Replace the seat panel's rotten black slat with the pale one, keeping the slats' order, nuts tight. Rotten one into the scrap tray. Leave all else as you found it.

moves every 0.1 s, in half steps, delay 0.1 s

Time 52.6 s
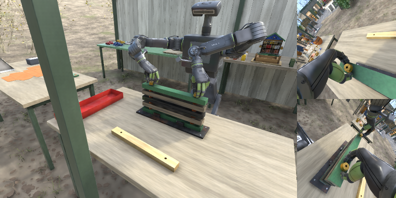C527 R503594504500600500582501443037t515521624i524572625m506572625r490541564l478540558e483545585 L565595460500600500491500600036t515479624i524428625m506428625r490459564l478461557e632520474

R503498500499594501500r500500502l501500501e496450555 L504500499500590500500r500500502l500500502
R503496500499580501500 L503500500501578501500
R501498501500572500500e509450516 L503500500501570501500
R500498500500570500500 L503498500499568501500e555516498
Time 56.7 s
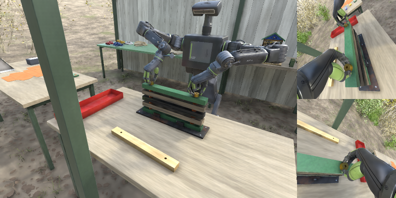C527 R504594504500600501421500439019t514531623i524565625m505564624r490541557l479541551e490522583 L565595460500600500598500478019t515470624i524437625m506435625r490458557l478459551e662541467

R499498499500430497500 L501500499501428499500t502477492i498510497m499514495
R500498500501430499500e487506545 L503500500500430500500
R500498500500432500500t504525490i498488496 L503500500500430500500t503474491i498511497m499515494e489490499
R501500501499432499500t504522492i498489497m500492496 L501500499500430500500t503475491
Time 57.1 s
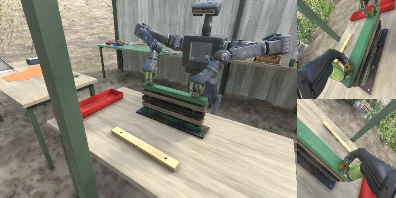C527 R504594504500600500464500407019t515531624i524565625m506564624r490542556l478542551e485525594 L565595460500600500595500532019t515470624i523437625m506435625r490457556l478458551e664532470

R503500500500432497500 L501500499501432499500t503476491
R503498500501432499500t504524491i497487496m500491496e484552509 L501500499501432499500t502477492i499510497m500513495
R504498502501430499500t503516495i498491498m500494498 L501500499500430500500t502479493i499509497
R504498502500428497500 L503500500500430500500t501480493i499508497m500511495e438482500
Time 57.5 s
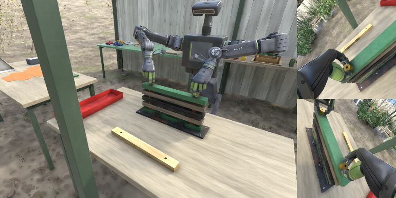C527 R503594503500600500514500401019t515531624i524565625m506564624r490542556l478542551e482532599 L565594460500600500567500574019t515470624i523437625m506435625r490457556l478458551e657531469

R506500500499424499500i498490497 L503500500501426499500t501482494i499506498m500510496
R507500502500418500500t502516495 L503500500501418499500t501483495m500509497
R506498503500410500500t503521493i498488496m500492497 L503500500501410499500e413492509
R506498503500398500500t503524490i498486495m501490495e521522419 L503500500501400499500t502481494m500510496
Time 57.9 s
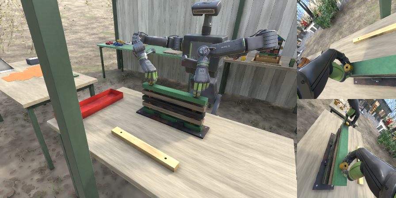C527 R503594503500600500565500424019t515531624i524566625m505565624r490543556l478542551e481542593 L565594460500600500516500599019t515471624i524437625m506436625r490457556l478458551e643528469

R506498503499388499500t504527489i498484495m501488495 L503500500500390500500
R506498503500384500500 L504500502500386500500e407498525
R507498505500392500500t506528488i498484495m500486494 L504500502501392499500e413480536
R507498505501422501500 L503500503500420500500e438486530
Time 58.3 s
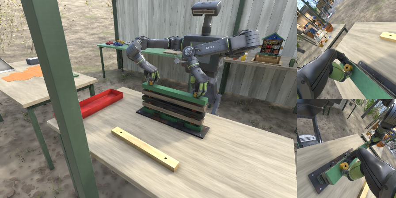C527 R503594503501600499600499495018t513532623i524565625m506565624r490543556l478542551e487546574 L565595459500600500440500580019t514471624i524438625m506436625r490457556l478458551e623527473

R505498506501452501500t505521493i498489497m500491496 L503500503501452501500t502485496i499504499m500507498
R505498506503476503500t501507498i499497499m500497499 L503500503501478501500t501495499i500501500m500503499
Rt500499500i500502500m500502500 Lt500501500i500499500m500499500
Rt500498500i500504500m500505500 L503500503t500503500i500497500m500497500
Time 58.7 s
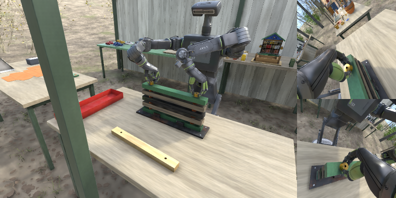C527 R503594502501600499594499535019t513530624i524564625m506564624r490543556l478542551e494547563 L565595459501600500413501549020t514471624i524437625m507435625r490457556l478458551e615525477

R501498504500504503500t500497500i500506500m500507501 L503500503501502501500t500505500i500495500m500495500
R500498503500516503500t502494500i500506500m500506501r500500503l500498503 L503500503501514501500t501507500i500492500m500493500r500501502l501502502e501492501
R501498501501532501500t503493500r500499504l500499503 L501498501500532500500m500495500r500502506l500501503
R500498503501564501500t502495500m500502500r500498507l501498505e468496554 L501496501500564500500t501503500r500500505l501502506
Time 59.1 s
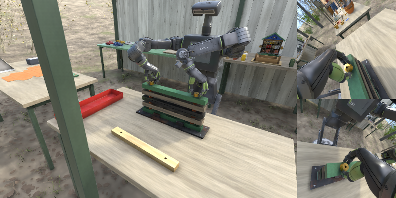C527 R503594503501600500595500531030t513525624i524570625m506570625r490542557l478542551e493547564 L565595460500600500415500553030t514476624i524432625m507430625r490458557l478459551e616525477

R500498503500596503500t501499500r500499504l500499503 L501498501501596501500r500501503l500501504
R501496504500612503500m500501500r500500504l501498504 L503498503501610501500r500500502l500500502e579480482
R503496503501614501500r500500502 L503496503499612501500r500500502l500500502
R501498501501606501500r500500502l501499503e478474585 L504496502499604501500r500500502
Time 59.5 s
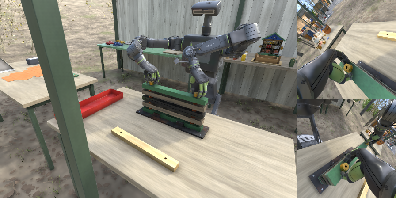C527 R503594503499600500595501468036t515521624i524572625m506572625r490541563l478540556e484545581 L565595460500600501463500593037t515479624i524428625m507427625r490459562l478460556e628520475

R501498499499596501500r500500502 L506500500500594500500r500500502e587508486
R501498499499588501500r500500502 L504500499500586500500r500500502l500500502
R503496500499578501500r500499501e504450531 L501498499501578501500r500500502
R501498501499572501500 L503500500501570501500l501500501
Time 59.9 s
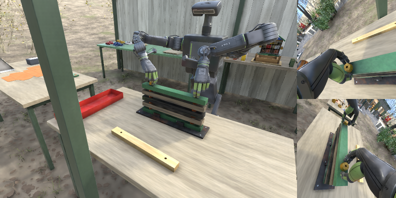C527 R503594503500600500549500413036t515521624i524572625m506572625r490541565l479539559e481538596 L565595460500600499536500593037t515479624i524428625m507427625r490459565l478461558e646521472

R501496501499570501500 L503498500500566500500r500501501e552516498
R501498501500570500500e510466493 L503498500500568500500
R501498501500570500500e503496486 L503498500500568500500
R503498500500568500500e497524479 L503500500501568501500
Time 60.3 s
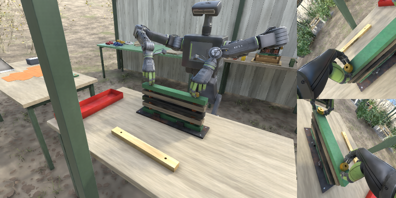C527 R504594503500600500498500400036t515521624i524572625m506572625r490540566l479538559e483528599 L565595460500600500578500563037t515479624i524428625m507427625r490460566l479461559e659525471

R500498500500568500500e500522467 L500498500501568501500
R500496500499568501500 L500496500499566501500e513552488
R503496500500568503500 L501498501499568501500e508578482
R503496500501570501500 L504500502500570500500
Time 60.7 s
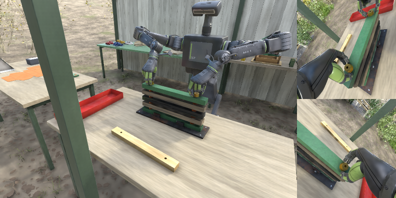C527 R504594503500600500450500413036t515521624i524572625m506572625r490540566l479538559e484531593 L565594459500600500598500518037t515479624i524428625m507427625r490460566l479461559e664532470

R503498500500576500500 L504498499500576500500
R503500503500584500500 L500498503499584501500
R501500501500590500500 L500500503499590501500
R501498501500602500500e546498414 L499498501499604499500
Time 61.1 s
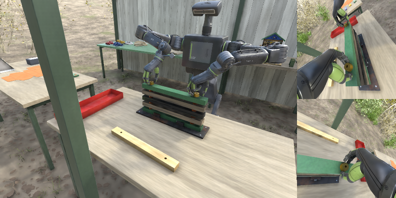C527 R504594503500600500411500455036t515521624i524572625m506572625r490540566l479538559e489528579 L565595459500600500592500462037t515479624i524428625m507427625r490460566l479461559e659544467

R503498503501610501500e555494415 L499498501500612500500
R503500503501614501500e565484419 L498498504500616500500
R503498503501598501500e558486436 L498498504499600501500
R501494501500566500500 L500496506497566500500
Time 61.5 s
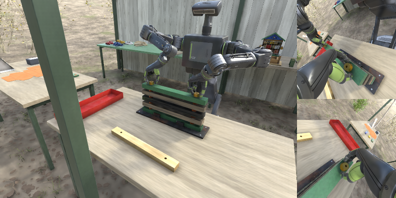C527 R504594503500600500406500533036t515521624i524572625m506572625r490540566l479538559e500526562 L565595459500600501536501407037t515479624i524428625m507427625r490460566l479461559e638548466

R501496504500534500500t500504500i500496500m500496500 L501496504499536499500t500495500i500509500m500505500
R500498506500514500500
Rt500504500i500496500m500495500 Li500504500m500505500
R501500501t500503500i500496500m500496500 L501498501497500500500t500496500m500505500
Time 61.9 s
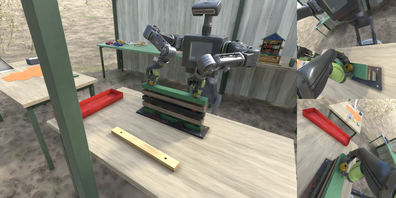C527 R504594503500600500422500562030t515524624i524569625m506569625r490540566l479538559e504526557 L565595459500600501503501400028t515476624i524434625m507431625r490460566l479461559e628548468

R501500501500492500500t500503500i500496500m500496500 L501498501497494500500t500496500m500505500
R501498501500480500500t500503500i500496500m500496500 L501498501500480500500t500496500m500501500
R500498503499456499500t500503500i500501500e491484519 L501498501500456500500t501494499i499503500m499504499
R499498501499422499500t500506499i499497499m500497499 L504500502499422499500m499504498r500500498l500500499e578498488
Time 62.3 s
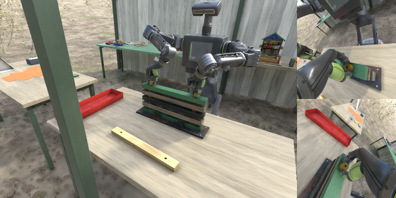C527 R504594503500600501418500557023t515527624i524566625m506565625r490540566l479538559e504526557 L565595459500600500510500400024t515472624i524433625m507434626r490460566l479461559e630548467

R500496503500396500500t502525491i498487496m500489495r500501498l500501498 L504500502499396499500t501494498i499504499m500505498
R501496501500386500500t504534485i497481494m499483492r500500497l501500497 L504500502500384500500l500500498e612486498
R500498500499392499500t503535484i497481493m499482491r500500497l501500497 L501500501500388503500m500506499r500499499
R499496501499404499500t504537482i497479492m500479489r500500497l501501497e457502577 L501500501500402503500r500499499
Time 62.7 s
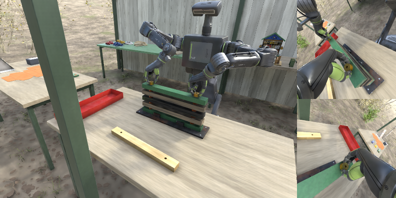C527 R504594503500600501401500489019t516530624i524565625m506565625r490540564l479539558e496522570 L565595459501600500572499431021t515471624i524435625m507434625r490460564l479460558e650546466

R499496501499412499500t503534484i497481493m501480490r500500497l501500497 L501500501500410500500t501493499i500503500e555464512
R499498501499420499500t502530487i497483494m500483492r500500497l500500498 L501500501500418500500t501492499i500504500m500506498r500500499l500500499
R499498501499426499500t504525491i497487496m498485494r500500497l500500498 L501500501500426500500t500490498i499504499m500506498e519456512
R499500501500430500500t506518494i498490497m499488495r500501497l500501498e481516550 L501500501500430500500t500489497m500507497r500500498
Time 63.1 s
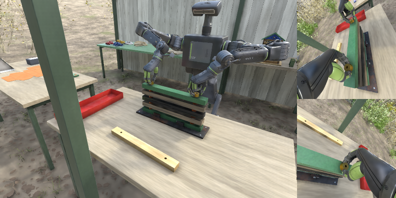C527 R504594503500600500430500428018t512531623i524564625m507565625r490540560l479539554e488524586 L565595459500600500600500493021t515471624i524436625m506435626r490459563l479460557e663539468

R499500501501432499500t505512497i499492498m500492497e487506542 L503500503500430500500i499505498l500500499e497472506
R499500501501432499500t504509498i499494499m500494498r500501498l500501498 L501500501500430500500t500488496m499508497e489492499
R501500501499430499500t502507498i499495499m500495498 L501500501500430500500t500487496i499506498r499499499l500499499
R503500503499430499500m500496498r500501499l500501499 L501500501500430500500t500486496i499506499m499509497r499499498l500499499
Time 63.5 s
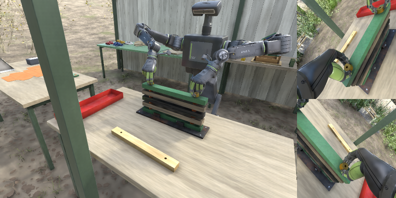C527 R504594503500600500476500403019t515529624i524565625m506563625r490541558l479540552e484526596 L565595459500600500590500544020t515470624i524436625m506435625r490459562l479460556e663533469

R503500503501432499500i499494498e485546508 L501500501500430500500t500485496i499507499
R503500503501430499500t501512497i499492498m500494498r499501499l500501500 L501500501500430500500t501484495i499507498m500510496r500500499l501500499
R503500503500428497500t502518495i499489497m500491497r499501499 L503500500501430499500t501482494i499509497m500511496r500500499
R504500504499420499500t503522493i498487496m500489495 L503500500501422499500t501481494e423484502
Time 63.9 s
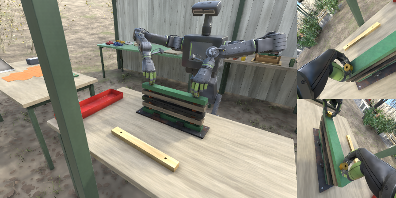C527 R503594503500600500527500404020t515529624i524565626m506564625r490542557l478541551e482535599 L565594460499600500556501583019t515470624i524436625m506436625r490458560l478459555e655530469

R504500504500414500500t503520493m500489495 L501500501500414497500t501479493i499509497l500500499
R503500503500408500500t503516495i498489497m500490496 L501500501500408497500m500512495r500499498
R504500502499396499500t503514496i498490497m500491496e521526413 L503500500500398500500t502477492i498510497l500499498e405500514
R506498503499388499500t503512496 L503500500500388500500t502476492m500513495r500499498
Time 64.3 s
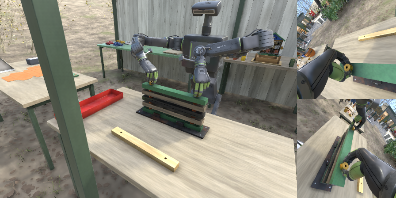C527 R503594503500600500578500438019t514531624i524565626m506564625r490542556l478542551e482544590 L565594459500600500497500600019t514470624i524437625m506436625r490458559l478459554e638527470

R506498503500386500500i498491497 L501500501501388499500r500499498l500499498e408496527
R504498502500394500500t504511497m500492497 L501500501501396499500t503478492i498509497e416480536
R504498504500424500500t504514496m500492497 L503500503500422500500t504480494i499507498m499511496e441484530
R504496504501456501500t504517495i499491497r500501500 L503498503500454500500t504482495i499506498m499510496
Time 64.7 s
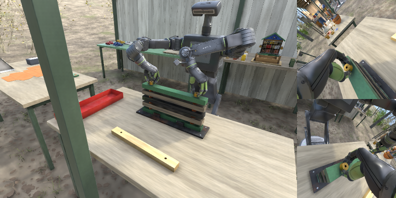C527 R503594503501600499599499515019t515529624i523564625m506563625r490542556l478542551e491547568 L565594459501600500425501566018t512470624i524438625m507436626r490457557l478458552e619525476

R501490504501480501500t503515496i499492498m500493497 L503494503501480501500t504484495m499509496r500500499
R501484504t504518495i499491498m500492497 L503488503t503488497i499504499m500507497
R501482504t504520494i499490497m500491496 L503482503t501492498i499502499m500506498
R501482504t503521493i498488496m500490495 L501482504
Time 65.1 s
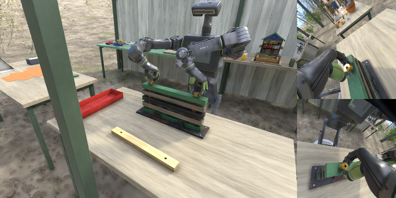C527 R503593503501600500594499535019t515529624i524564625m505563625r490543556l478542551e494546563 L565594459500600500413500549019t515470624i524437625m506435625r490457556l478458551e615525477

R503488503t502515496i498490497m500493497r500500499 Lt500491498i499503499
Rt501510497i498493498m500495498 L500494500t500488497i499505499m500507498
Lt501484495i499507498m499509496
Lt501482494i499508498m499510496
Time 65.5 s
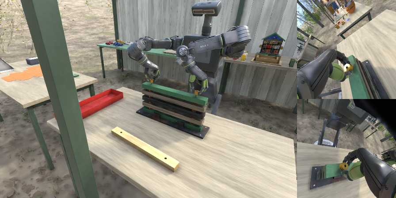C527 R503591503501600500594499535019t516530624i524565626m505562625r490543556l478542551e494545563 L565591460500600500413500549020t515471624i524436625m507435626r490457556l478458551e616524478

R506498500t501512497i499492498 L501498504t501483495i499507498
R514496495t501514496i499491497 L492498510
R525496486t501515495m500494497 L481498518t500484495
R536498478t502515496 L466498525e462504518
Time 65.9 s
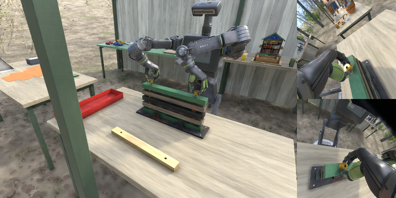C527 R504591502501600500594499535019t516530624i524565626m505562625r490543556l478542551e495545562 L564591460500600500413500549019t515470624i524437625m506436625r490457556l478458551e615524478

R542500475 L462500529e455506522
R535508482t502517495i498489497m500492497 L472508523
R519514491t502518494 L485514513
R510518496 L495518507
